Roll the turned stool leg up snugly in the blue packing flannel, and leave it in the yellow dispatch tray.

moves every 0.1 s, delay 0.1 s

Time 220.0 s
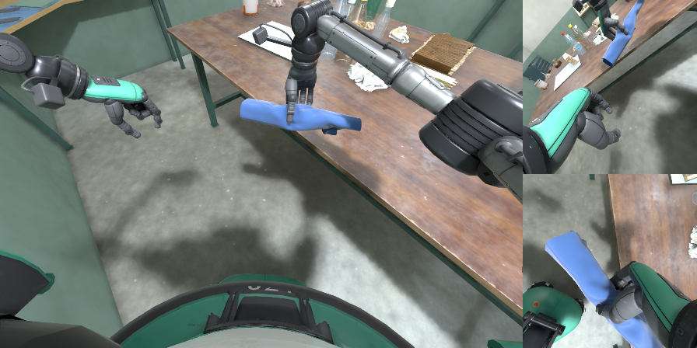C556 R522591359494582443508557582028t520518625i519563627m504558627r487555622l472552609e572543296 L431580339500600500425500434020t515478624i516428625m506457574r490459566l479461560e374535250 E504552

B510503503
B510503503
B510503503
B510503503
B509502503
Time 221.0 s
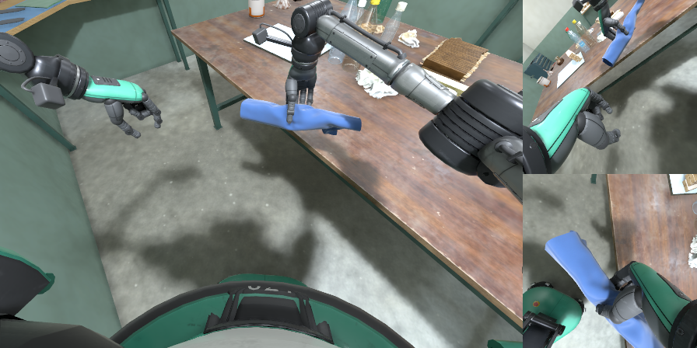C556 R522591359495582443508557582028t520518625i519563627m504558627r487555622l472552609e572543296 L431580339500600500425500434020t515478624i516428625m506457574r490459566l479461560e374535250 E504552

B503501501
hold
hold
B501501500
B504501501
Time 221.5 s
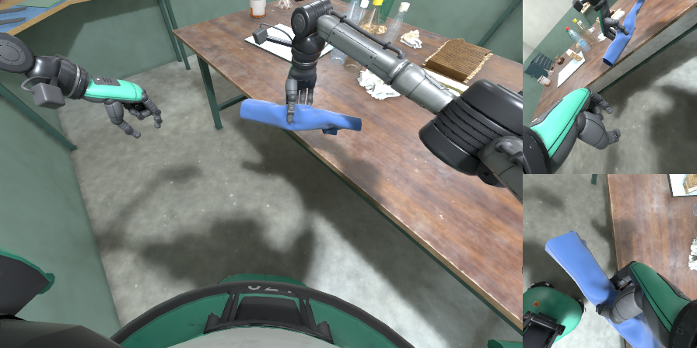C556 R522591359495582443508557582028t520518625i519563627m504558627r487555622l472552609e572543296 L431580339500600500425500434020t515478624i516428625m506457574r490459566l479461560e374535250 E504552

B505501501
B506501502
B507502502
B508502503
B509503503
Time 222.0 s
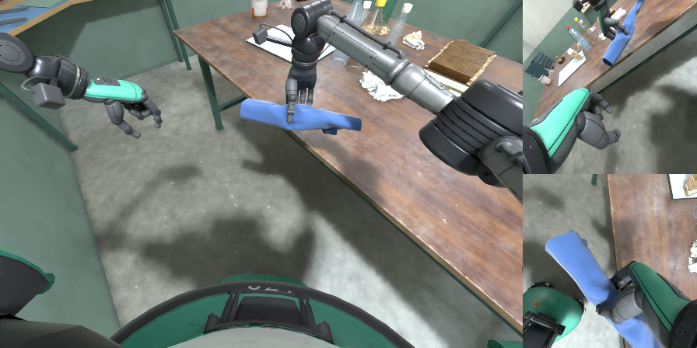C556 R522591359494582443508557582028t520518625i519563627m504558627r487555622l472552609e572543296 L431580339500600500425500434020t515478624i516428625m506457574r490459566l479461560e374535250 E504552

B510503503
B510503503
B510502503
B510503503
B510503503
